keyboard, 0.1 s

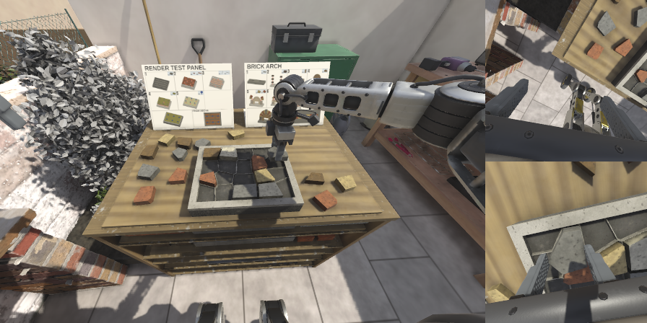R 118 384 409, 0 100 1, 6 1 -100, 54. L -411 139 195, 0 100 0, 93 0 36, 110. Base. Head -2 47. Camera 497, 0 73 68, 100 0 0

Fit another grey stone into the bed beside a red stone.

R> a1 x10
